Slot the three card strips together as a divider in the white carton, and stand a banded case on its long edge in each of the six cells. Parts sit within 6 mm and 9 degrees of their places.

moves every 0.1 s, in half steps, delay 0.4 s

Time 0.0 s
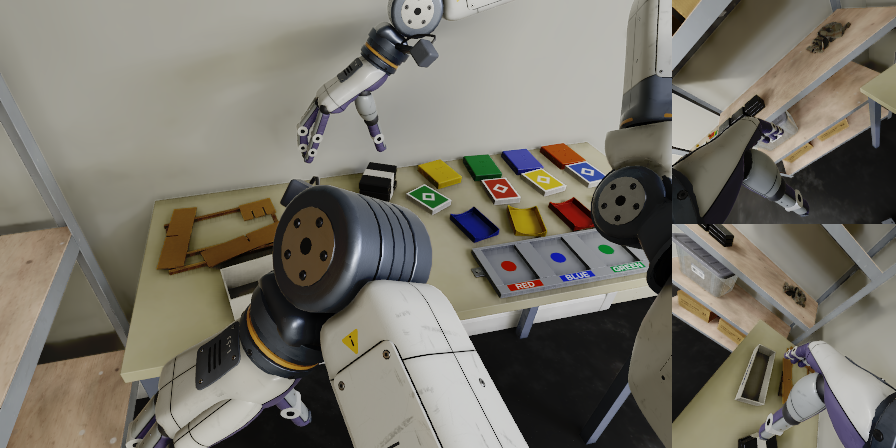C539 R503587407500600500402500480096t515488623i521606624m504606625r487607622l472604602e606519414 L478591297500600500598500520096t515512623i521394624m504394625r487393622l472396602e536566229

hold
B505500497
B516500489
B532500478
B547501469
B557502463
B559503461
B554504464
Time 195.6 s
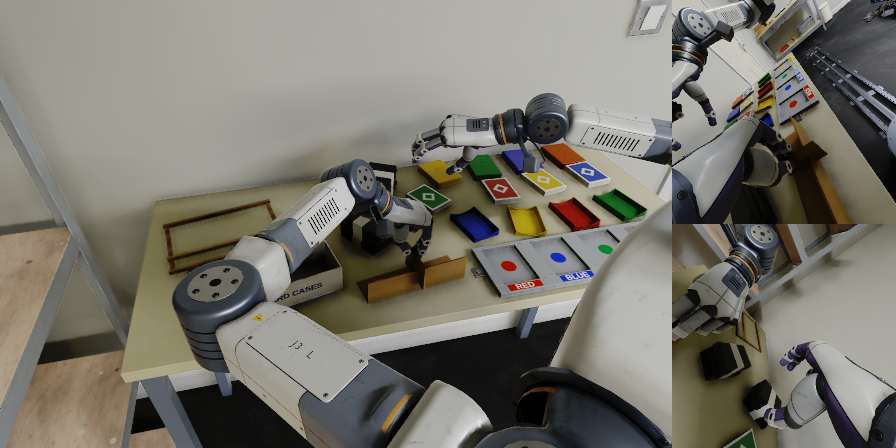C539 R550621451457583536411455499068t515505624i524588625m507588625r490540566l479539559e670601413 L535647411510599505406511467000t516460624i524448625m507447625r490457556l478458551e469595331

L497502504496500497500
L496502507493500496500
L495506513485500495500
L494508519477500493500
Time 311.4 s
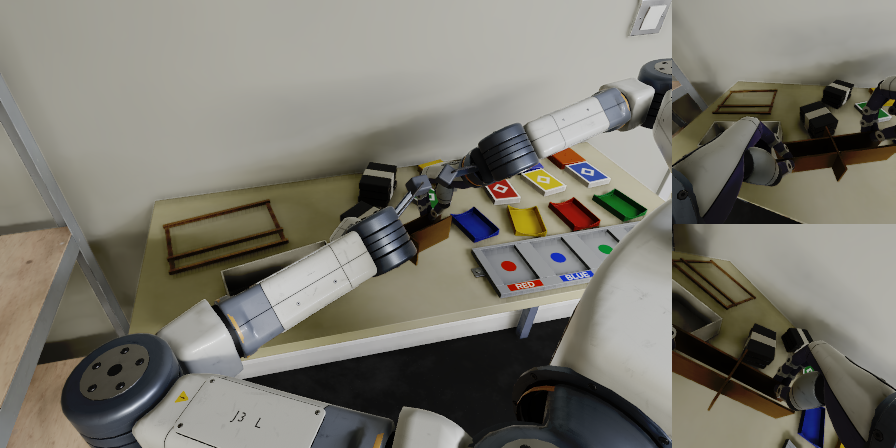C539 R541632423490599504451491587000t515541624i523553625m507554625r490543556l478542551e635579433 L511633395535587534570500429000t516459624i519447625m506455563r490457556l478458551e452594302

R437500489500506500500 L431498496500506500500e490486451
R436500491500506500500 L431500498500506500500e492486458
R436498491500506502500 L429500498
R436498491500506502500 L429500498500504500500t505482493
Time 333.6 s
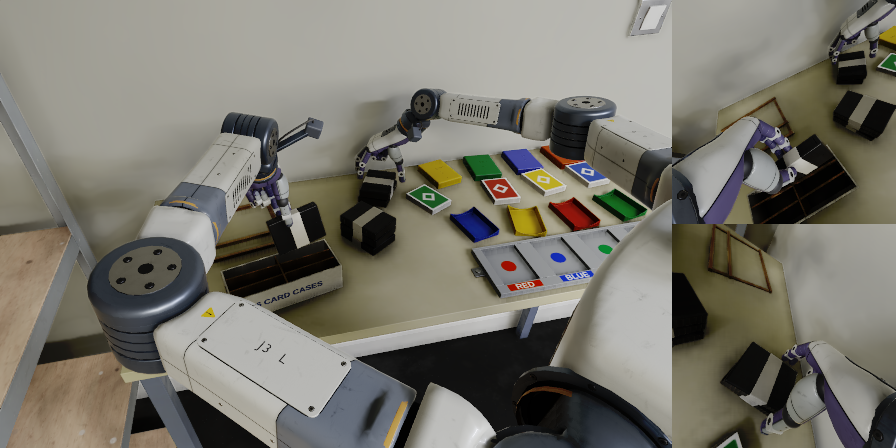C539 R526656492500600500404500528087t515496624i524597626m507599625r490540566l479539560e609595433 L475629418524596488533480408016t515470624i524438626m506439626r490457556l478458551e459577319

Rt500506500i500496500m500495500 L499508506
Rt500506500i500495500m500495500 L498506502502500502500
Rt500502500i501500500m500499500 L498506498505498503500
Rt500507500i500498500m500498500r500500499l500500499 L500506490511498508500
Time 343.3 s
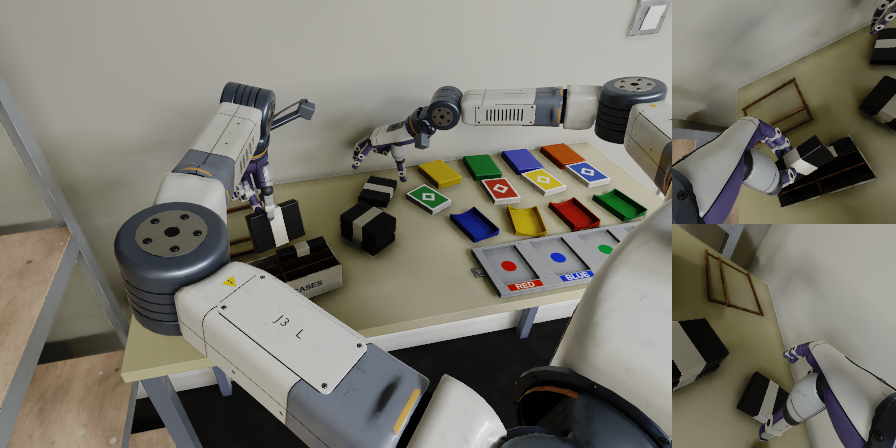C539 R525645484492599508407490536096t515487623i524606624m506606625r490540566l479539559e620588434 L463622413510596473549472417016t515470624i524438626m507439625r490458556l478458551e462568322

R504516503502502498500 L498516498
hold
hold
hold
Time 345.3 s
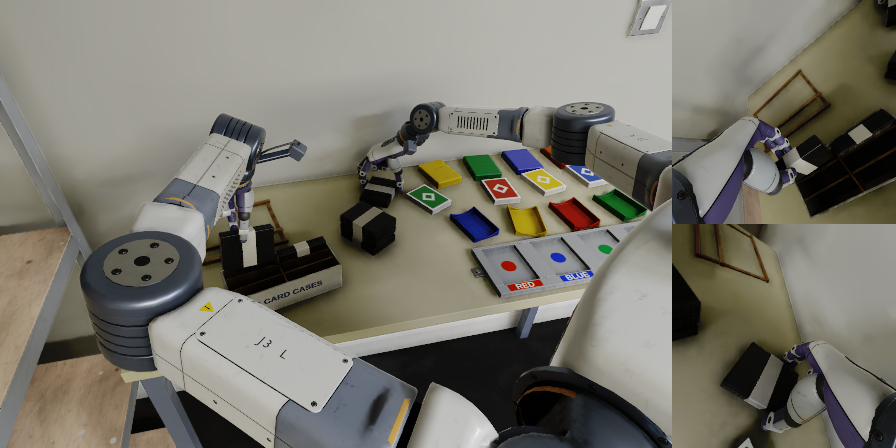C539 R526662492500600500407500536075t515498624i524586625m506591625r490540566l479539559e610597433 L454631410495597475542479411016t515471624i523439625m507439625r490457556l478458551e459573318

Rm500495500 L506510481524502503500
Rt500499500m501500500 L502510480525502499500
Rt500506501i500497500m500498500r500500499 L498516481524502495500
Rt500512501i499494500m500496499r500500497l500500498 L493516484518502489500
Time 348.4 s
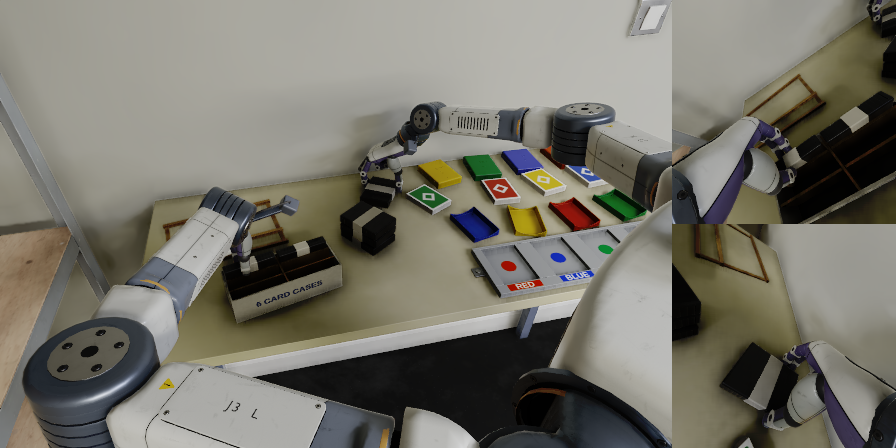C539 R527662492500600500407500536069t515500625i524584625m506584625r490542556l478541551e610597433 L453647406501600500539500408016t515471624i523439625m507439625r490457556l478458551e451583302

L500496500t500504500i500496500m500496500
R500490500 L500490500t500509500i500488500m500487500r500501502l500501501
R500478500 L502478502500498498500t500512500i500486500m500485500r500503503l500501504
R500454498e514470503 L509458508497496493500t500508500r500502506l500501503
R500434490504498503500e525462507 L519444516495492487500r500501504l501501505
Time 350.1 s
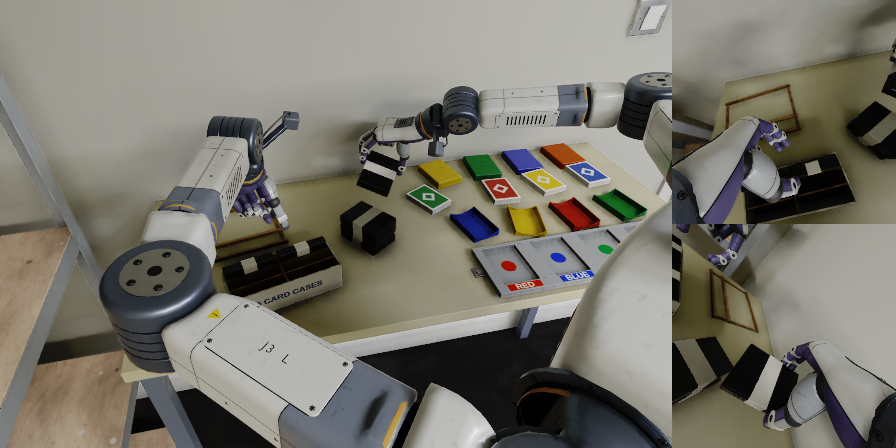C539 R523631467473591530410465526069t514500625i524584626m506584625r490543556l478541551e639586432 L472629420543590488554465424046t515484624i524423625m507422625r490460566l479460559e463578325

R461506419523504525500 L552488535488482471500
R465508430520504522500 L553496529489486475500
R474506446517502518500 L544508515493490484500
R482504466510500512500 L530514504
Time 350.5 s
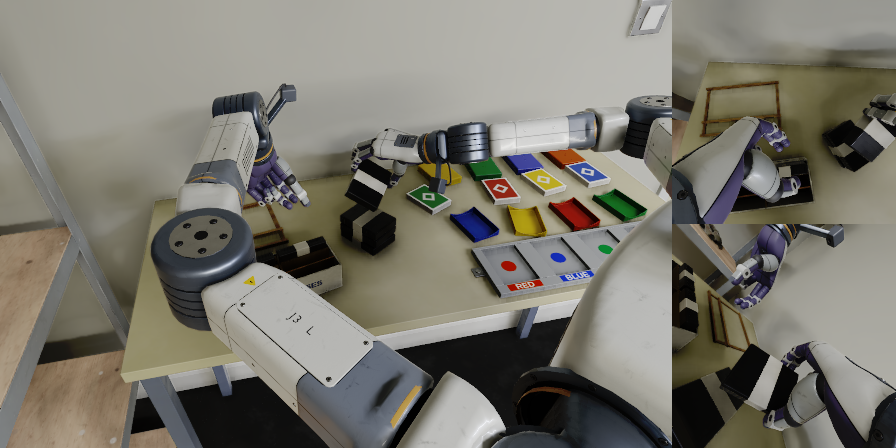C539 R516629451459579546417447518069t515500625i524584626m506584625r490543556l478541551e638600430 L482624428562578487554446435046t515484624i524423625m507422625r490460566l479461560e472578336

R491502484505500505500 L515514497
Re494498501
hold
hold
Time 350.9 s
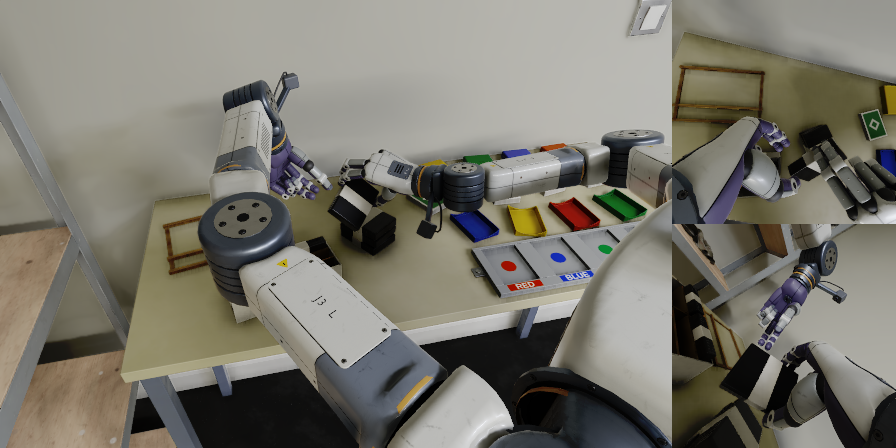C539 R509629439450567555426434513069t515500625i524584626m505584625r490543556l478541551e633611428 L491623433573567489551435443046t515484624i524423625m507422625r490460566l479461560e477580341

Rt499513500
L506506501500502500500t500495500i500505500m499505500
L520516500500506498500
L529524498t500495500i500505500m500505500
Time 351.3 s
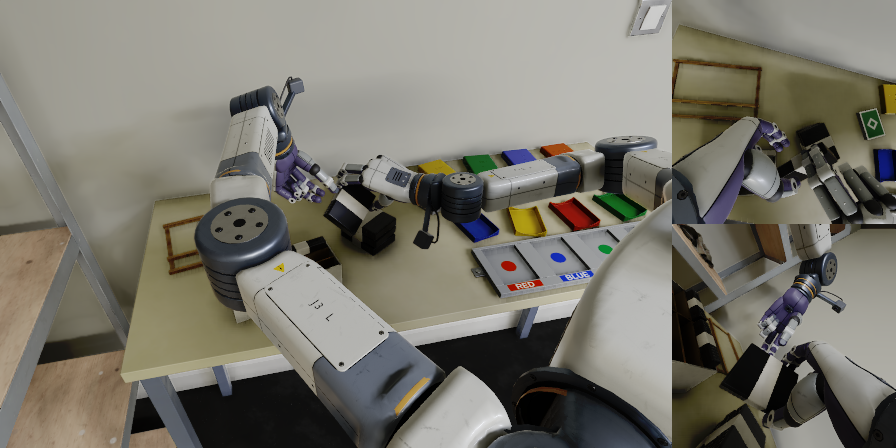C539 R508629437449565556427433512069t515500625i524584626m505584625r490543556l478541551e632611428 L493624432573567489551435444046t515484624i524423625m507422625r490460566l479461560e476580340

L529524498t500496500i500505500m500505500
Rt501513501 L517516497t500496500i500505500m500505500
Lt500496500i500505500m500505500
L502502498t500496500i500505500m500505500
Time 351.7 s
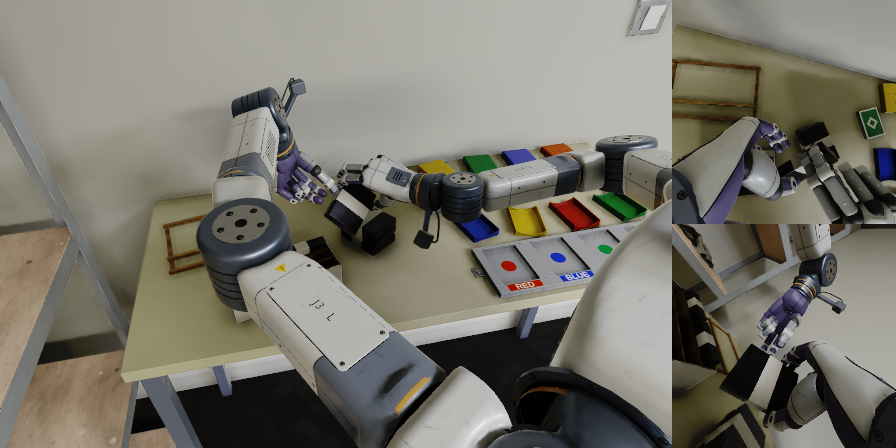C539 R508630437449565556427433512069t514500624i524583626m505584625r490543556l478541551e632611428 L495626432573567487549435442038t515480624i524427625m506427625r490460566l479461560e477582340

Lt500496500i500505500m500505500
Lt500496500i500505500m500505500
Lt500495500i500505500m500505500
Lt500495500i500501500m500506500
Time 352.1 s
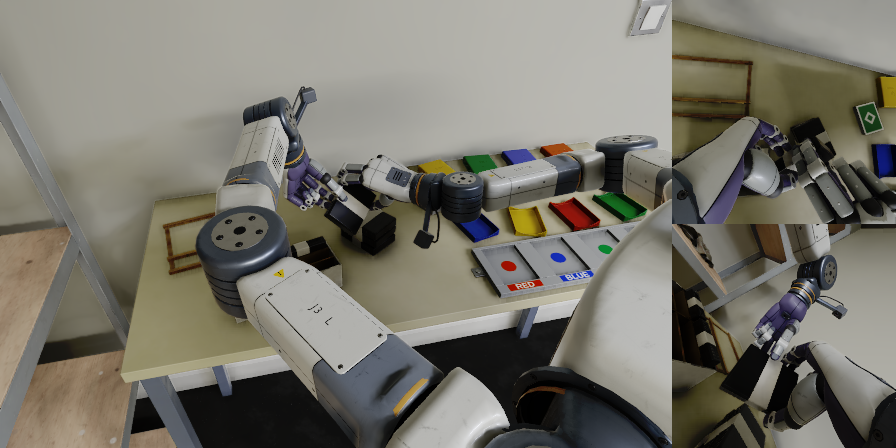C539 R509630438449565556427433512069t514500624i524583626m505584625r490543556l478541551e632611428 L498629432574567487549435442028t515476624i524433625m506432625r490460566l479461560e476583340

Lt500499499i500502499m500501499
Lt500494498i499504499m500503498r500500499l500500499
Lt501488496i499507498m500505497r500500497l500500497
Lt501485496i499508498m500507497
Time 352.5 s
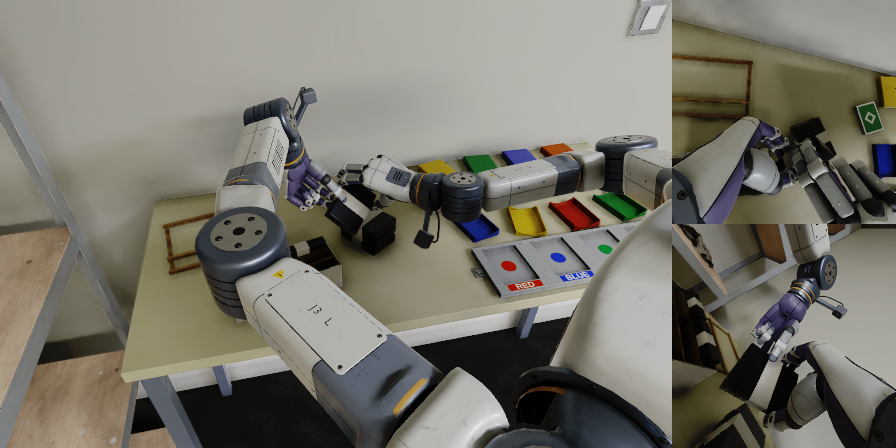C539 R509630437449565556427433512069t514500624i524583626m505583625r490543556l478541551e632611428 L498629432574567487549435442019t515472625i524437626m506438626r490460566l479461560e476583340

Lt501486496r500500497l501500497
Rt502513501 Lr500500497l501499497
Rt501510501i500495499m500495499 L500498500
Rt500503501i500498500m500498500 Lr500500497l500500498
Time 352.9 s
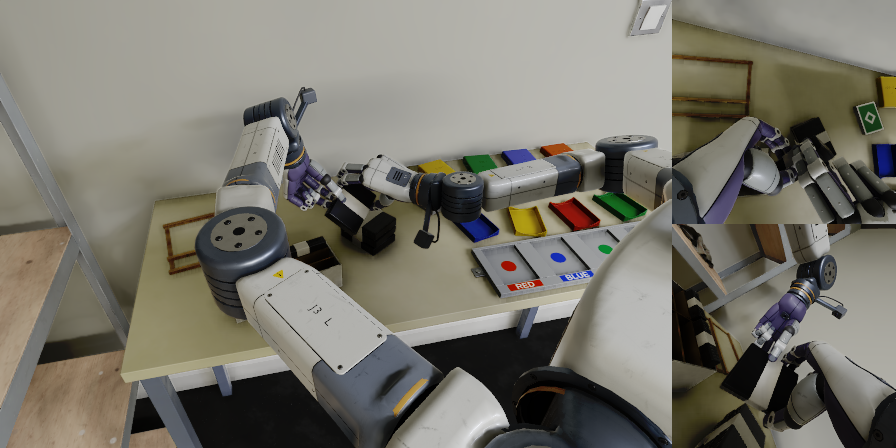C539 R509630438449565556427433512069t514500624i524583626m505583625r490543556l478541551e632611428 L498629432574567487549435442017t515470624i524438625m507438625r490460563l479461557e476583340

R500498500t499499500i500501500m500501500 L500496500r500499497l500500498
Rt499497500i500503500m500504500
R500498498t499496500i500505500m500505500
R506492493t500490498i500519499m500522499r500498503l500499501 L500502502r500499498l500499498
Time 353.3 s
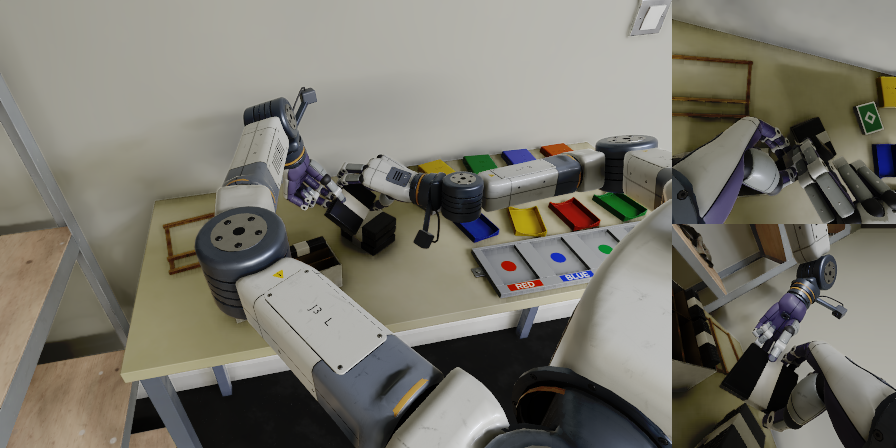C539 R509630438449565556427433512069t515499625i524583625m505583625r490543556l478541551e632611428 L498629432574567487549435442017t515470624i524438626m507438625r490460560l479460554e476583340

R513484484m500520500r500497504l500498505 L498504502
R526470475500496498500r500498507l500499504 L496504497504502503500
R533464470498492491500t501498500i500505499m501504500l501499506 L496500491505504507500r499499499l500499499
R521474486495484483500r500500503 L493496482508506512500
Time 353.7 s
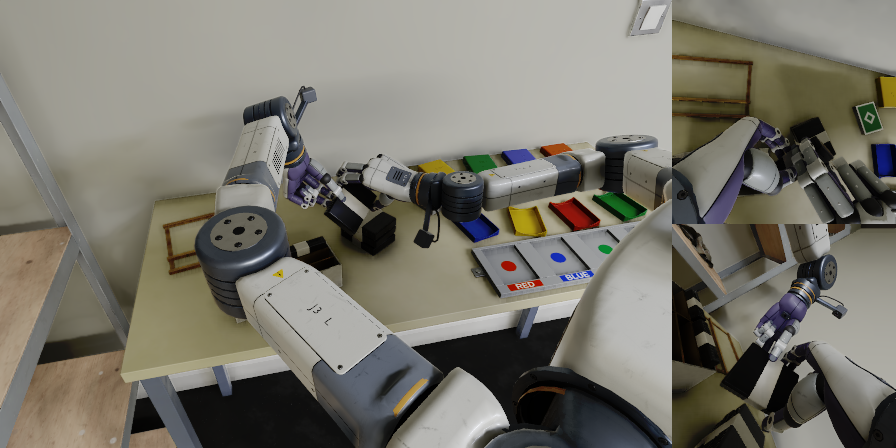C539 R509629437449565556427433512084t514493624i524592626m506592626r490543556l478541551e632610428 L498629432574567487549435442017t515470624i524438626m507438625r490459558l479460552e476583340

R505496505493478474500r500500502l501499504 L491492476511506516500
R494512521492472470500r500500502l500500502e507460507 L488490471516508522500e457476452
R489514524490470469500r500500502e499428514 L484488468518508524500
R491514523489470471500r500500502e493416515 L485488464518510524500
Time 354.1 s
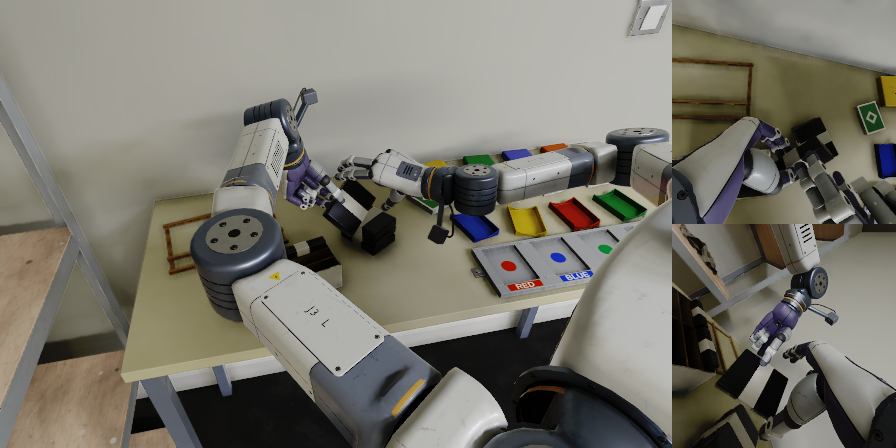C539 R514624432450569553423437509096t515487623i524606624m506606625r490541563l479539557e637605429 L497629430571570487550438439017t515470624i524438626m507438625r490458556l478459551e474583338

R493510525491470472500 L487488463518510522500
R494514519491470474500 L489490465516510522500
R492512519491472474500 L490490469514508521500
R494512519493474476500 L489490471514508521500
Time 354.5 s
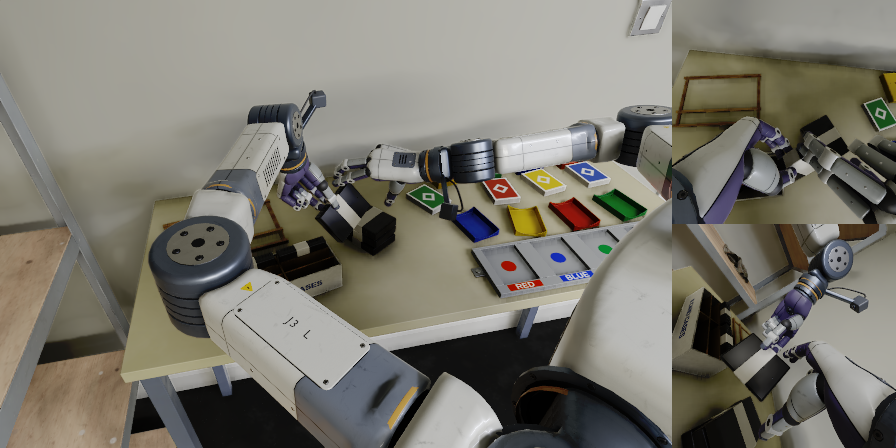C539 R512626436456580540412453496096t515488623i524606624m507606625r490540565l479539559e637592432 L494627425559581492555453431017t515470624i524438626m507438625r490458556l478458551e465578328

R496510518492476478500 L491490474514508519500
R497508516493478482500e471482502 L491492474513508517500
R495510513494474480500e474520505 L491492472513508517500
R497514516492470478500 L490492469514508521500
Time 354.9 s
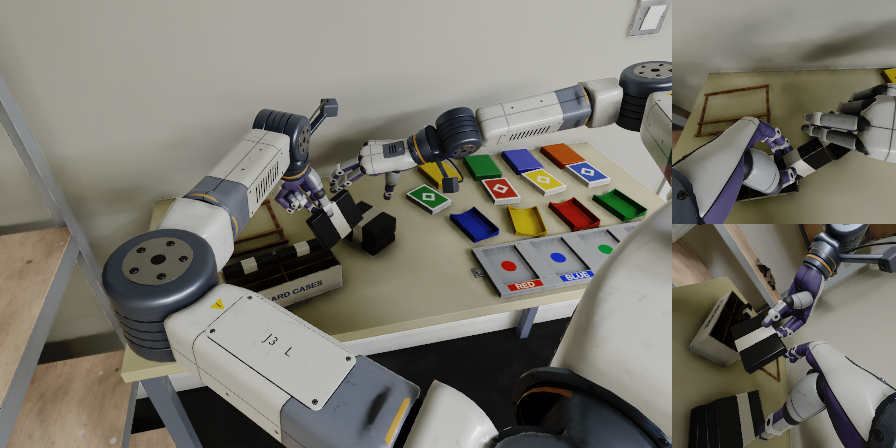C539 R511629440464589528407468481096t515488623i524606624m507606625r490540566l479539559e631576433 L491626419546589498556469423017t515470624i524438626m507438625r490458556l478458551e460575320

R495514515491466476500 L489490465518510524500
R495514513491464476500 L487490463518510524500
R495512513493462476500 L488490461518510524500e482486449
R497514514493462476500 L487490463518510524500
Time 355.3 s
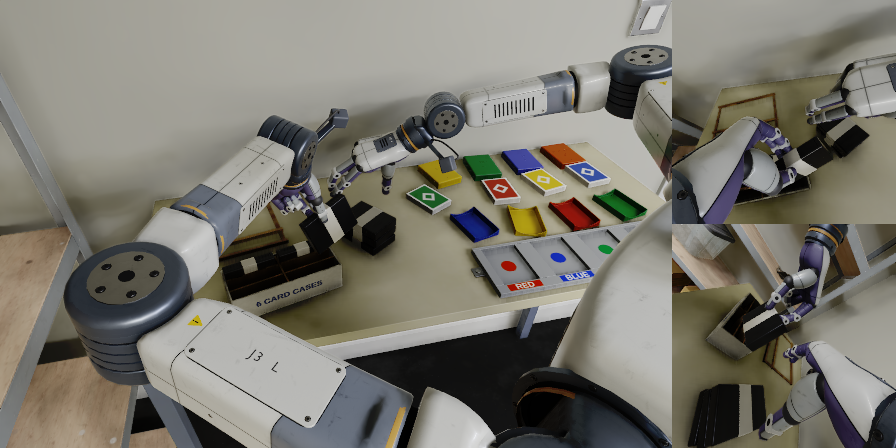C539 R511631443472594519408480467096t515488623i524606624m507606625r490540566l479539559e626576434 L489624414535594504555483418017t515470624i524438626m507438625r490458556l478458551e456573313

R497514516493464476500 L489492463518510524500
R497516516493466476500 L489494465518510524500
R497526514494468478500 L488502467514508521500
R498540512493470482500 L489512471513506517500
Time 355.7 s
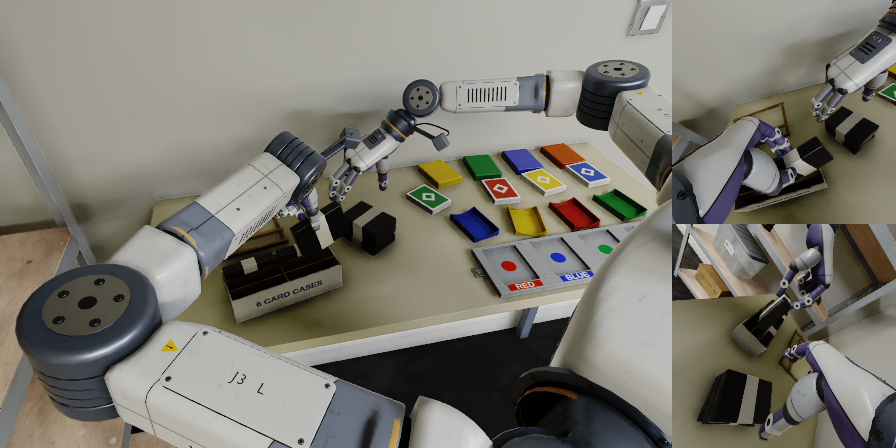C539 R511634445484598508416491447096t515488623i524606624m507606625r490540566l479539559e615581434 L486623407520597514550502414017t515470624i524438626m507438625r490458556l478458551e453571304

R498546508495480487500 L493520482508504510500
R499542506 L499520494
R502528502 L500514500t502487497r500499500
L502506500
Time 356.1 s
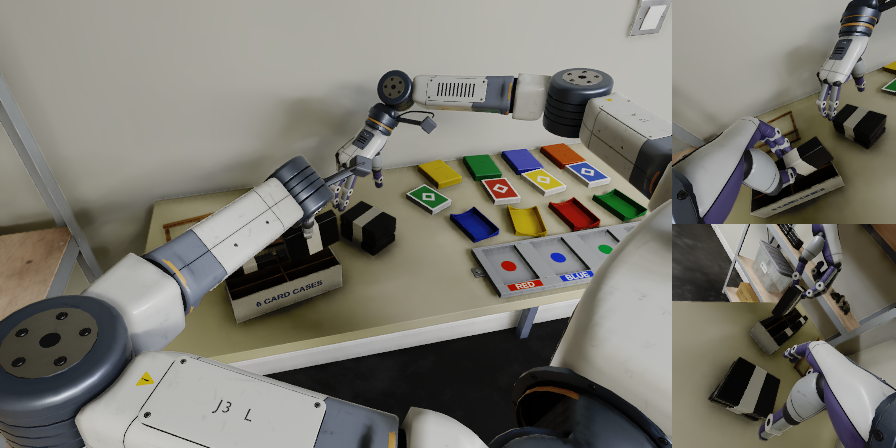C539 R511639447497600501429499430096t515488623i524606624m507606625r490540566l479539559e600584433 L483623401507597523544518412017t515470624i524438626m507438625r490458556l478458551e450572295

hold
hold
hold
R498514502t500505501i500492501m500495500e494496499 L498504502502502498500
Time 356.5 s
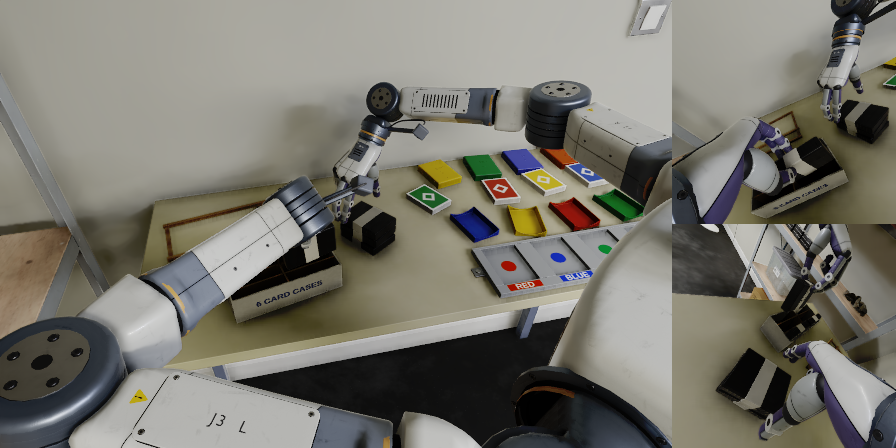C539 R511645448500600499432500427096t515488623i524606624m507606625r490540566l479539559e596587432 L483626400506597525543520412017t516470624i524439626m507439625r490458556l478458551e449575294

R498526502e495506497 L496510501503504496500
R498534502i500493501m500495500e493512496 L494518501505504495500
R498530500t500506500i500495500m500495500 L494522501503502495500
R498520500t500506500i500495500m500495500 L496522499
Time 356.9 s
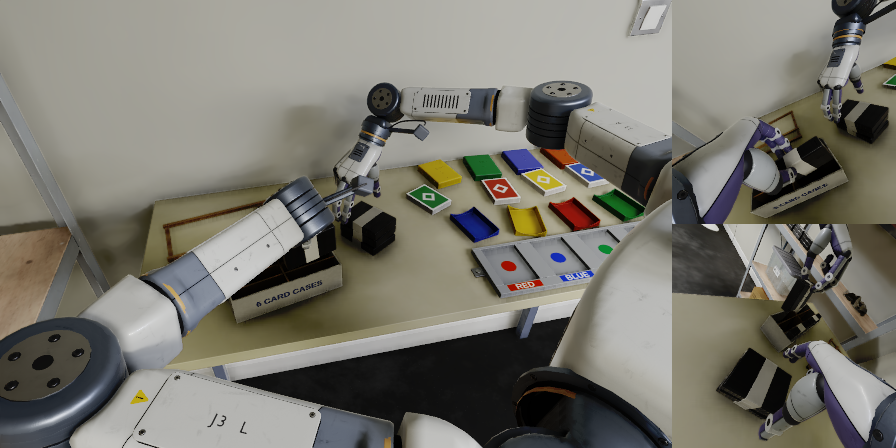C539 R511645448500600500431500427096t515489623i524604625m507605625r490540566l479539559e596587432 L483626400506597525543520412017t516470624i524438626m507439625r490457556l478458551e449575294

Rt500506500i500496500m500495500 L498516500
Rt500506500i500495500m500495500 L500510498
Rt500506500i500495500m500495500 L503510496
Rt500506500i500495500m500495500 L503508495
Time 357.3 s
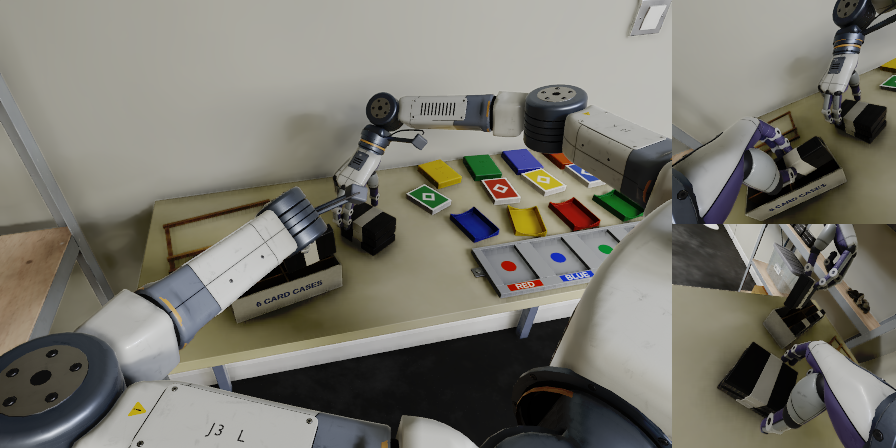C539 R511651448500600500431500427084t515497624i524594625m506598625r490540566l479539559e595589431 L482630401509596527542521412017t516470624i524438626m507439625r490457556l478458551e449578292

Rt500506500i500495500m500495500 L504508493
Rt500501500i499500500m500495500 L501506496e499496496
Rm500495500 L500508500496502499500
Rt500504500i500498500m500499500 L494506507488502498500
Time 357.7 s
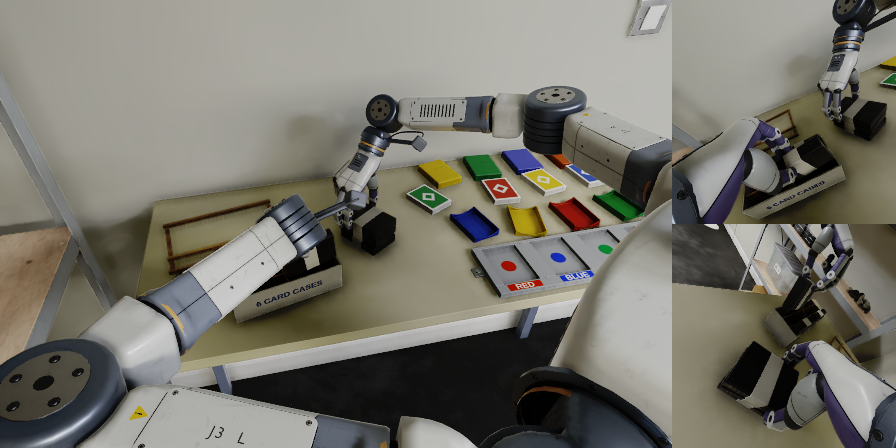C539 R510651448500600500431500427073t515503624i524589625m506592625r490540566l479539559e595589431 L482632400509596527542521412017t516470624i524438626m507439625r490457556l478458551e449579292

Rt500511500i500495500m500498499r500500498l500500499 L493508515478504496500
Rt500517500i500493500m500495499r500500497l501500497 L492508519476502497500
Rt501517500i500492500m500493499 L498510520476502499500
Rt501517500i500491500m500492500r500500497l501501497 L505510517478502506500
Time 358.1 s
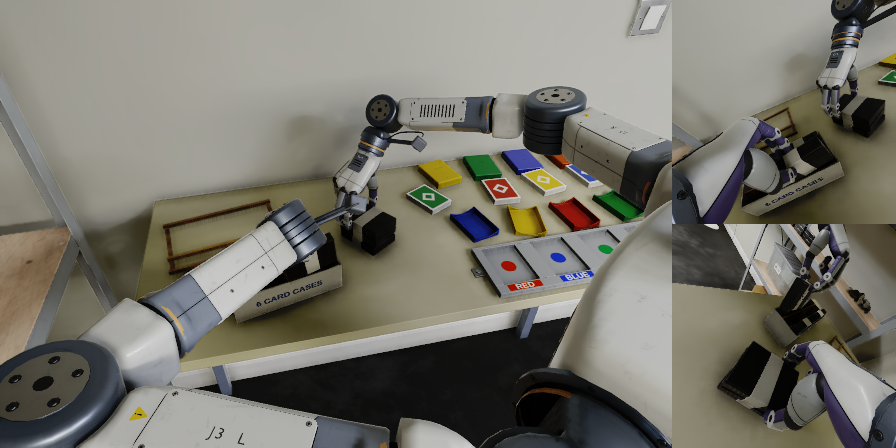C539 R510651448500600500431500427071t515503624i523589625m506589625r490540566l479539559e595589431 L482633400510596524541518411017t516470624i524439626m507439625r490457556l478458551e449578293

Rr500500497l501500498 L507512516482502509500
Ri499491500l500500498 L506510509488500508500
Rr500500497l500500498 L501504504495500505500
hold
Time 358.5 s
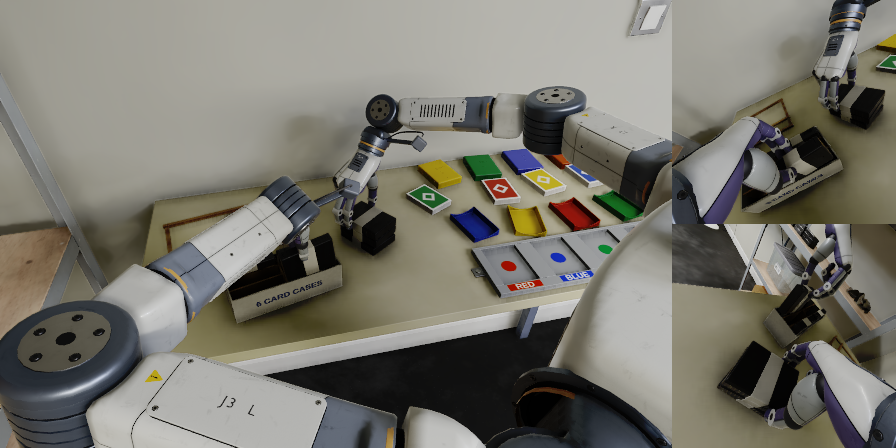C539 R510651448500600500431500427068t515506624i524589625m507589625r490540563l479539556e595589431 L482635403511599509540504408017t516470624i524438626m507439625r490457556l478458551e451574301

Rr500500497l500501498
hold
hold
R502500500r499501499l500501499 L504510501500500502500t502486496i499508497m499506498
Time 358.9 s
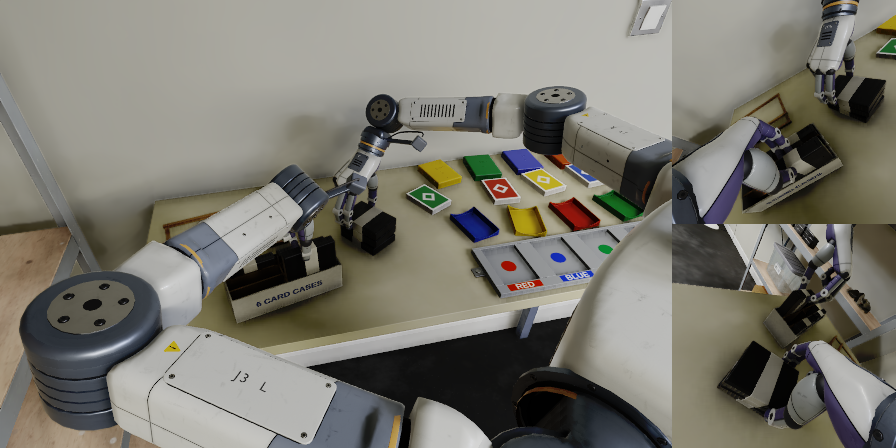C539 R510651448500600500431500427068t515506624i524589625m507589625r491540560l479540554e595589431 L482636404507600504540500408017t516470624i524438626m507439625r490457556l478458551e453573305

L505522503
L507538504497500504500e505512517
Rt502516499r500501499l500501499 L505548503e505516517
L504546501
L500536498
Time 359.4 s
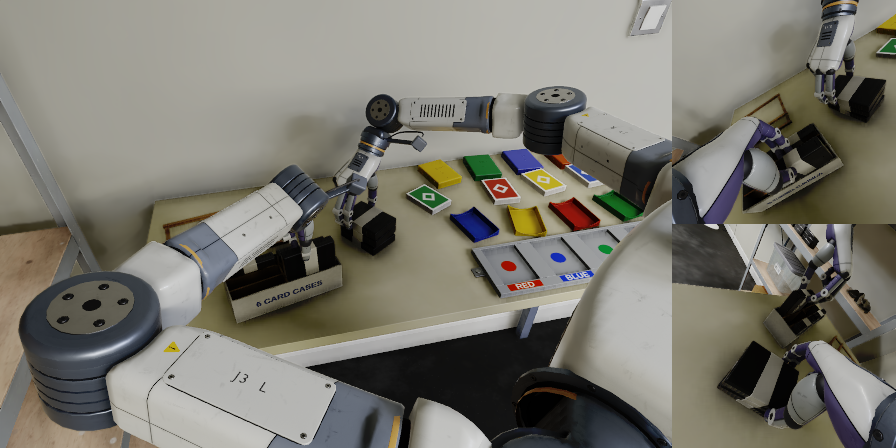C539 R511651448500600500431500427068t515506624i524589625m507589625r490541557l479541552e595589431 L483637404506600503540501408017t516470624i524439625m506439625r490457556l478458551e453574306

Rr500502499 L500518500
L500506500
hold
hold
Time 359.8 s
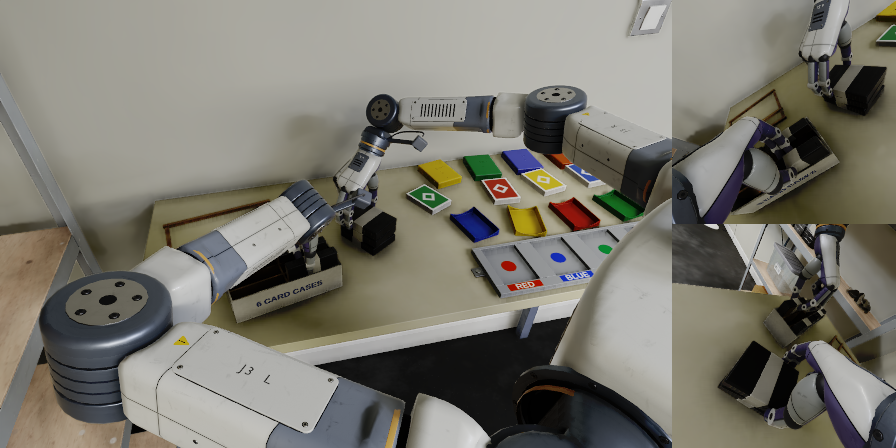C539 R511651448500600500431500427068t516506624i524589625m507589625r490542556l478542551e595589431 L484645404505600502540500408017t516470624i524439625m506439625r490457556l478458551e454577308

Lt501493498i499504499m500503499
R500498500 L500498500t501500500i500501500m500501500
Lt500502500i500498500m500498500
R500496500 L500496500t500504500i500496500m500495500
R500486500 L500488500t499509500i500488500m500487500r500501502l500501501
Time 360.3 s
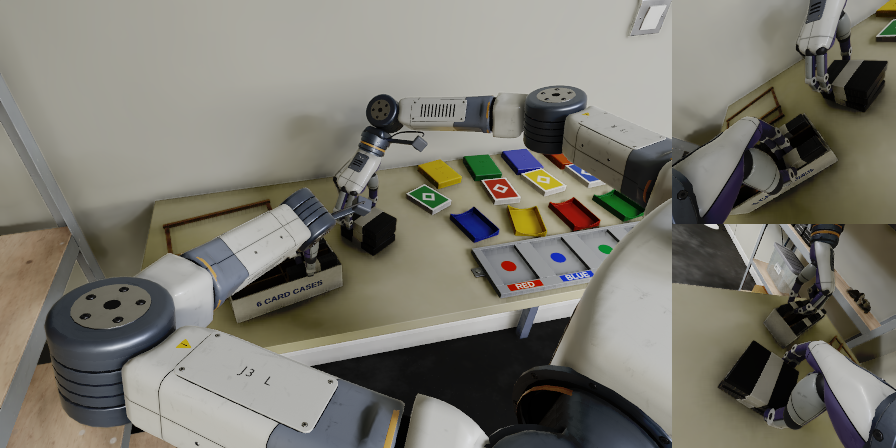C539 R511651448500600500431500427068t516505624i524589625m507589625r490543556l478542551e595589431 L484647404505600502540500408017t516471624i524439625m506439625r490457556l478458551e454578308

R498470500 L500478500500498500500t499512500i500486500m500486500r500503503l501502505
R495446495501504504500 L497458504499494496500t499508500r500502506l500501504
R492430488504510511500t500516499 L493444505498488489500r500501504l501502504
R487436481506518520500 L488446510496482481500l501501504
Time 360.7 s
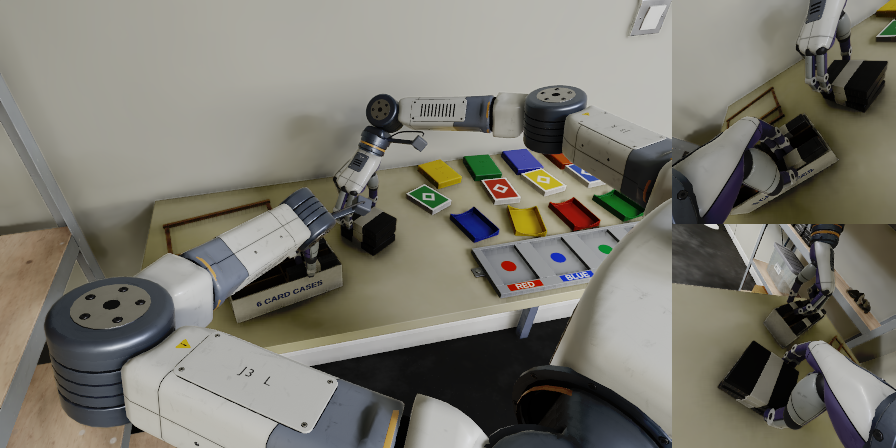C539 R511651448500600500431500427068t516505624i524589625m507589625r490543556l478542551e595589431 L484647404505600502540500408023t516474624i524435625m506435625r490457556l478458551e454577308

R483456474507524526500 L485458511495478474500r500500502l501501504e504482503
R478472469506528530500e567490512 L483468513493474472500r500500502
R476476469506530532500e568492508 L483470515494474470500r500500502
R478478469505528534500e560492506 L483470513496474471500r500500502
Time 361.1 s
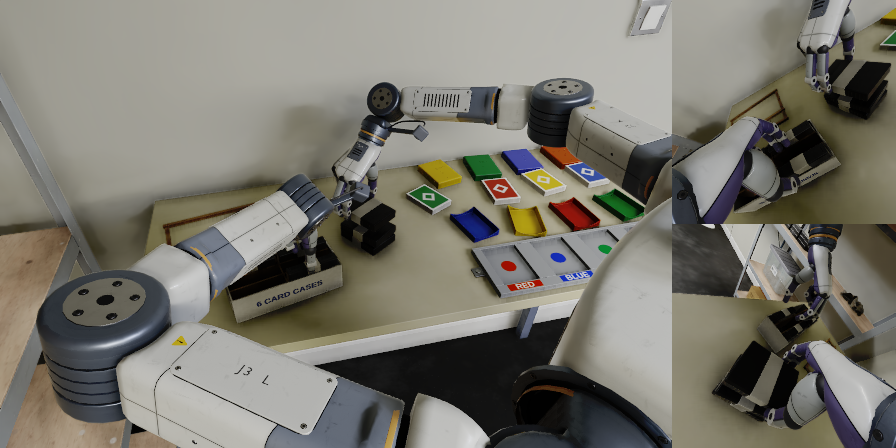C539 R509640447496600501429498430068t516505624i524589625m507589625r490543556l478542551e601584433 L483638405509600502544498410045t515484625i524423625m506423625r490460562l478461556e454574307

R480482469507528534500 L484472511496474471500r500500502
R480482469507528534500 L484472511495472473500r500500502
R480482469505526534500 L485474511493474472500
R484486476502520529500 L488480510494480478500
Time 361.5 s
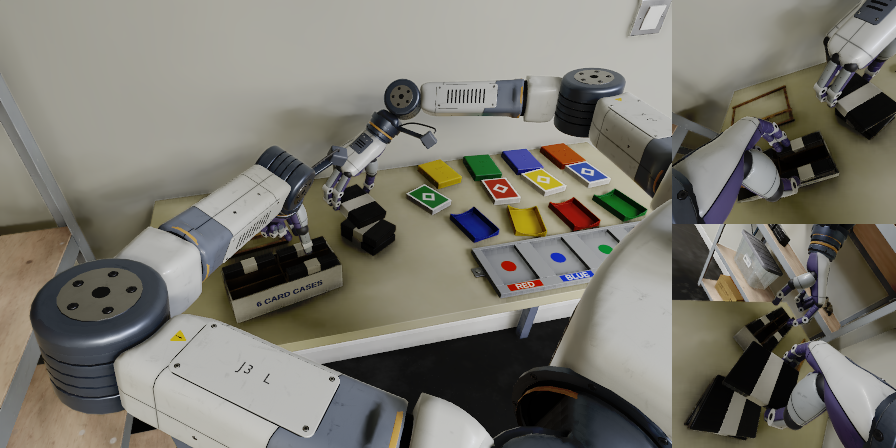C539 R504634441478597509418486444068t516505624i524589625m507589625r490543556l478542551e613582434 L481632407527596501557485419046t515484624i524423625m506423625r490460564l479461559e454572308

R489490484502514521500 L490486508497486483500
R492492490503510515500 L493490505498488487500
R492494490504510513500e498466498 L493490505498488489500
R492496488501510515500e500482498 L493488503498490489500
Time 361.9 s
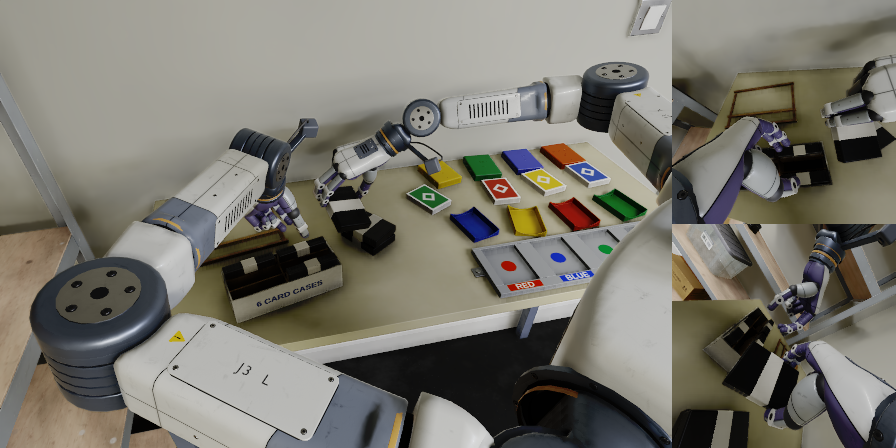C539 R500631436460590518414470458068t516505624i524589625m507589625r490543556l478542551e619580434 L478626409544590504566471430046t515484624i524423625m506423625r490460566l479461559e454572309

R491496482501508516500 L493488505498490487500
R489494482501510516500e520578502 L493486507496488487500e500504498
R491494486501512516500e520600500 L493486507496486487500e501496504
R490492490502514519500e518606493 L494486507497486485500e501496504
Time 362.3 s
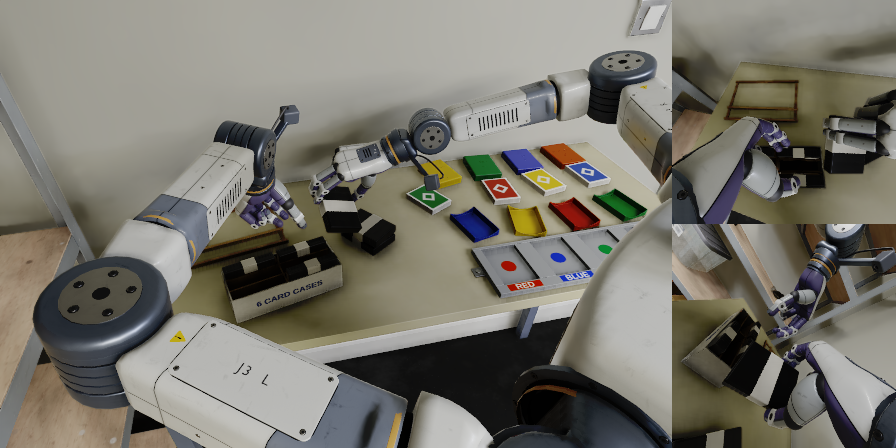C539 R498629434452585523415462463068t516505624i524589625m507589625r490543556l478542551e620575434 L477624411551586506568464436046t515484624i524423625m506423625r490460566l479461559e454573309

R487492485503516523500 L491484506496482481500e503498507
R484488478504520529500 L488478510497478477500
R482488476505522534500 L491482513495478474500
R484488480505522534500 L502490513497480477500
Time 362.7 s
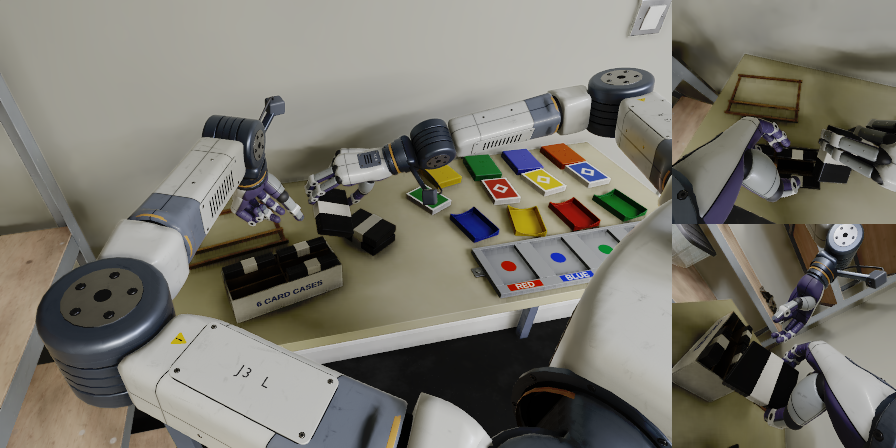C539 R496628431445579527417453469068t515505624i524589625m507589625r490543556l478542551e623590434 L476621412558581509570457443046t515484624i524423625m506423625r490460566l479461559e455573310

R485490483505518527500 L512504511497486483500
R490494488502512519500 L517512507
R495496493502506511500 L513514505
R498498498 L508508502
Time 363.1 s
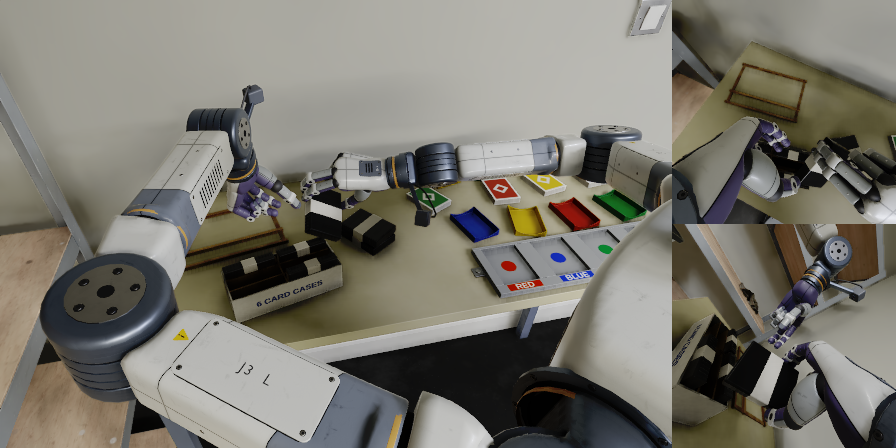C539 R492626428436567536424439477068t515505624i524589625m507589625r490543556l478542551e623616427 L475618414567572516569445453046t515484624i524423625m506423625r490460566l479461559e455574311

hold
hold
hold
hold
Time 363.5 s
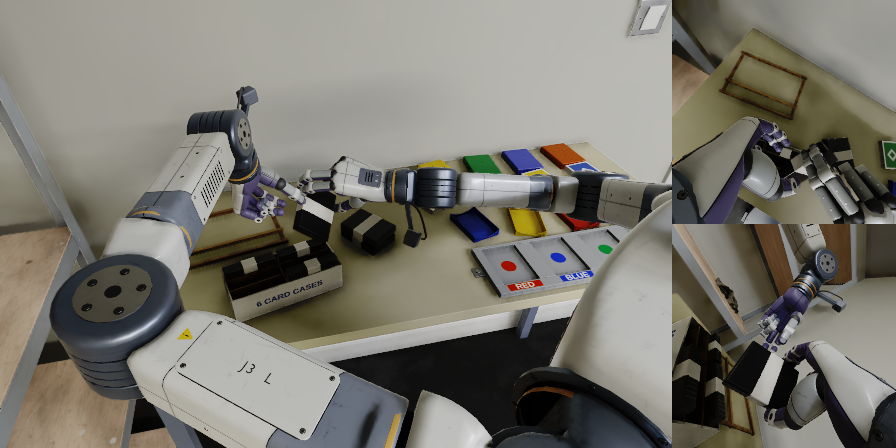C539 R491624426431559542430431482068t515505624i524589625m507589625r490543556l478542551e621626422 L477619415570569518569441457046t515484624i524423625m506423625r490460566l479461559e456575312

L510506502500498500500t500496500i499504500m500504500
L520514504t500495500i499505500m500505500
L525518505t500495500i500505500m500505500
R500500500 L520518504t500495500i500505500m500505500
L512510502t500496500i500505500m500505500
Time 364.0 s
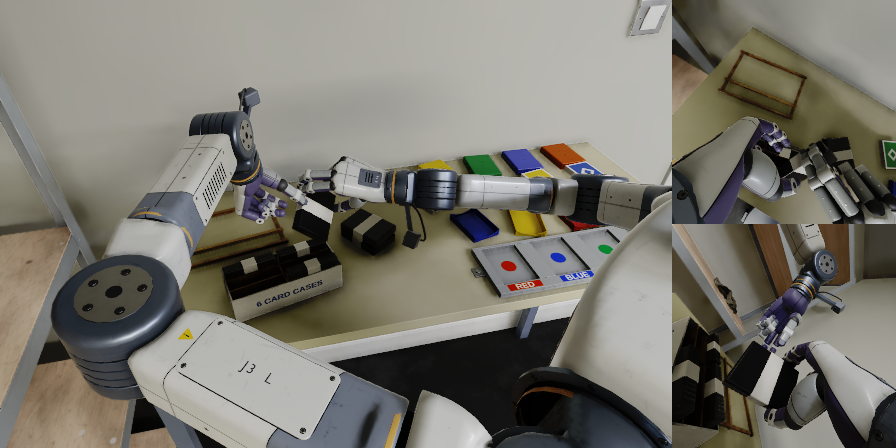C539 R491624426431559542430431482068t515505624i524589625m507589625r490543556l478542551e621626422 L478620415570569519569441457044t515483625i524423625m506423625r490460566l479461559e456575312

Lt500496500i500505500m500505500
Lt500495500i500505500m500505500
L500500500t500495500i500505500m500505500
Lt500495500i500505500m500505500
